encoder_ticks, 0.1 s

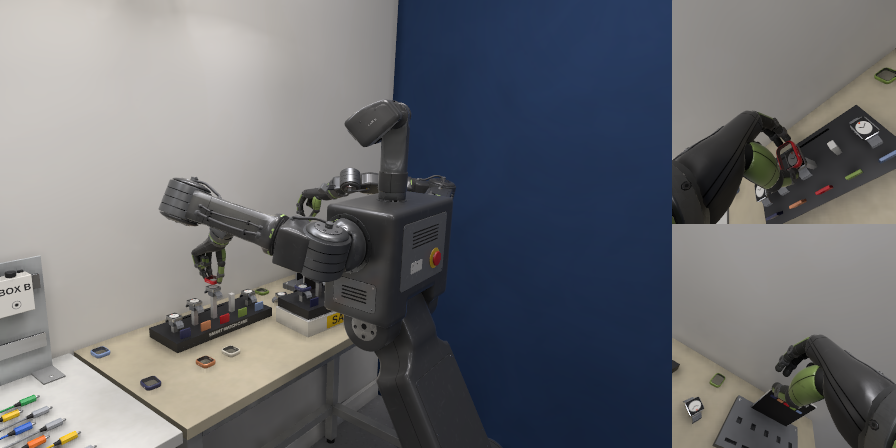R joints 96 74 -87 119 -131 58 -123, 538 -311 287, 37 0 -93, 93 0 37, 16, tips 15 31 125, 24 62 125, 6 62 125, -10 40 66, -22 39 59. L joints 105 21 -116 90 66 -55 78, 581 51 157, -1 -1 -100, -100 7 1, 40, tips 14 -17 124, 24 -73 125, 6 -73 125, -10 -43 56, -22 -42 51. Torso joints 473. Base. Camera -532 947 657, 58 -78 -23, -80 -60 3
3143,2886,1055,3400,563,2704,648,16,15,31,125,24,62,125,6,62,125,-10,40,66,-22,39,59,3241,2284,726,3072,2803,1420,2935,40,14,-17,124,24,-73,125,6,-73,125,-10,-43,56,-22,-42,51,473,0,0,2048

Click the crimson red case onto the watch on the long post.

3143,2886,1055,3399,563,2703,647,16,15,31,125,24,62,125,6,62,125,-10,40,66,-21,39,60,3233,2283,724,3071,2793,1423,2940,25,16,-33,122,23,-64,124,6,-65,123,-10,-44,55,-21,-41,52,473,0,0,2048
